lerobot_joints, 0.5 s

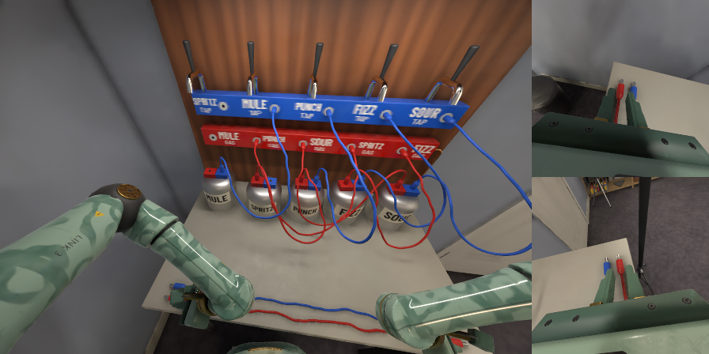R joints 68 59 -132 130 94 -140 67, 164 -434 52, -12 -79 -60, -99 15 1, 21. L joints 77 10 -133 115 123 -140 77, 257 225 53, 12 78 -61, 99 -15 1, 21. Torso joints 374. Base. Camera 136 -2 615, 72 -1 -69, -2 -100 0
{"right_j1.pos": 67.9, "right_j2.pos": 59.3, "right_j3.pos": -132.5, "right_j4.pos": 129.5, "right_j5.pos": 94.0, "right_j6.pos": -139.7, "right_j7.pos": 67.0, "right_grip.pos": 19, "left_j1.pos": 77.3, "left_j2.pos": 10.4, "left_j3.pos": -132.9, "left_j4.pos": 114.8, "left_j5.pos": 123.3, "left_j6.pos": -140.3, "left_j7.pos": 76.9, "left_grip.pos": 19, "t1.pos": 374.5, "forward.pos": 0.0, "left.pos": 0.0, "turn_left.pos": 0.0}

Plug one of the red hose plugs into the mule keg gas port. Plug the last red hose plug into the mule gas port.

{"right_j1.pos": 63.6, "right_j2.pos": 60.2, "right_j3.pos": -129.2, "right_j4.pos": 125.8, "right_j5.pos": 88.4, "right_j6.pos": -136.6, "right_j7.pos": 61.5, "right_grip.pos": 19, "left_j1.pos": 74.6, "left_j2.pos": 12.3, "left_j3.pos": -132.7, "left_j4.pos": 112.3, "left_j5.pos": 119.6, "left_j6.pos": -140.5, "left_j7.pos": 74.6, "left_grip.pos": 19, "t1.pos": 374.0, "forward.pos": -0.1, "left.pos": 0.0, "turn_left.pos": 0.0}
